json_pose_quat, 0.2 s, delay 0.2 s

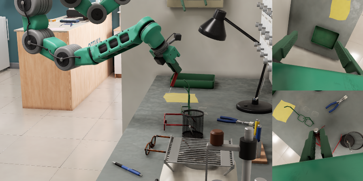R 609 -263 227, 44 50 -75, 74 -67 -1, 13. L 639 376 442, 27 -27 -92, -96 -5 -27, 104. Camera 741 -1937 608, -17 95 -27, 98 18 -1
{"right": {"position": [0.609, -0.263, 0.227], "rotation": [0.149, -0.854, -0.380, -0.323], "gripper": 0.013}, "left": {"position": [0.639, 0.376, 0.442], "rotation": [0.001, 0.696, -0.691, 0.195], "gripper": 0.104}}

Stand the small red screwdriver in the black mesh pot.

{"right": {"position": [0.669, -0.348, 0.222], "rotation": [0.198, -0.801, -0.367, -0.431], "gripper": 0.000}}
